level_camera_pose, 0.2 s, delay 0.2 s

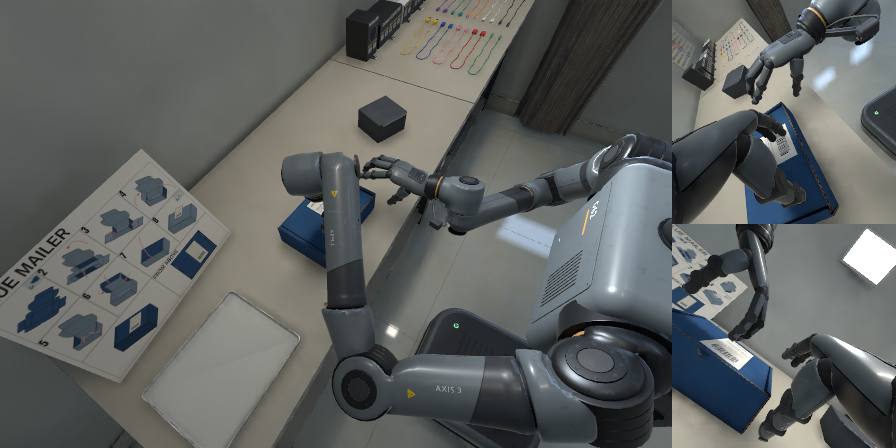R 88 668 551, -56 75 34, -65 -66 39, 94, tips 16 -8 123, 29 103 125, 6 102 125, -18 102 121. L -25 643 437, -9 98 -18, -48 -20 -85, 83, tips 17 -3 124, 29 -100 123, 6 -104 123, -17 -91 122. Base. Camera 1565, -3 84 55, 100 4 0
R522667388444575534435434539094t500500500i500500500m500500500r500500500 L494661359491598482452480415083t500500500i500500500m500500500r500500500 B500500500

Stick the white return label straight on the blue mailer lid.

R530658401446578532434437540096t500495498i500503499m500505500r499505500 L486654340497600491466490406096t500516498i500494500m500497501r499485499
